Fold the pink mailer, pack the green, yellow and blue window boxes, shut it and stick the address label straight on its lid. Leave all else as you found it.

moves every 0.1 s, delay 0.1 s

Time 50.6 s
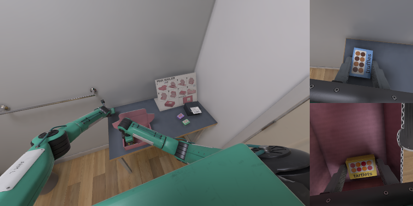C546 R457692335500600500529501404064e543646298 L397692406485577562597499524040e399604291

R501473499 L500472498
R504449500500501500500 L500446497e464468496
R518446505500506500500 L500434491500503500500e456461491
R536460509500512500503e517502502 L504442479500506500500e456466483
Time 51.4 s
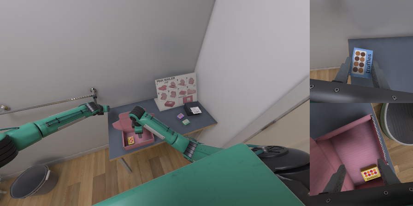C546 R480671342499600501504501400067e554647298 L400666388497577564600500505040e370586277

R561498517500520500500e541501495 L510500434500521500500e466486457
R561498518500520500500e553491507 L510499434500521499500
R561498519500520499500e563479518 L511499434500522499500
R561498520500520499500e568470522 L511499434499522500500
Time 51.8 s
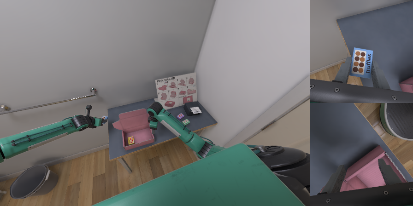C546 R505670350500600501475501403070e574647297 L404665361517576562597500475040e355580259

R560499522500520500500e566464520 L513499434499522500500
R558499523500520500500e554469509 L519499437500523500500
R558499524500520500500e540480498 L535500450500524500500
R558500524500519500500 L552500465500524500500
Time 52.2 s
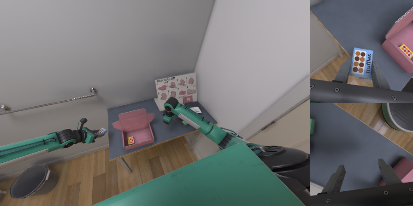C546 R530669359500600501447501415070e601634304 L410666334535577554584500445040e347571245

R558500525500519500500 L563499485500523500500e516488542
R558500525500520500500 L567499500499523500500e523497551
R557502524500520500500 L566499510499522500500e526508549
R555507522500519500500 L565499514500521500500e528521543
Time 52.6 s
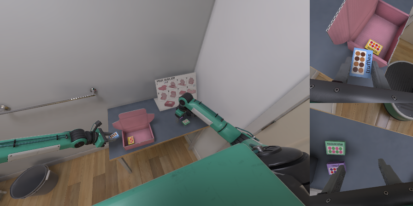C546 R555669370500600500425500434070e613628299 L436665330551577538561499421040e352566258

R540524515500514499500 L564499516501520500500e530524540
R524539509501508499500 L561503515500520500500e534524540
R510530503 L548518514500516500500e534532532
R502510500 L532531511500511499500e529538520
